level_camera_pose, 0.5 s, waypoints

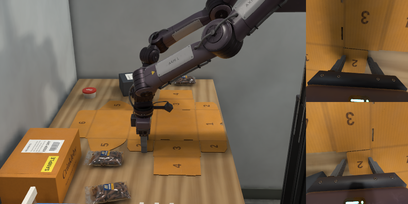R -24 703 1517, 0 100 -6, -5 -6 -100, 69. L -40 703 1163, 1 100 7, -5 7 -100, 69. Base. Camera 1501, -1 42 91, 100 2 0
R494676629500600494495494400069 L490676541501600507495507400069 B500500500

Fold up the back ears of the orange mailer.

R494677629500600494496494400069 L490677541500600506495506400069
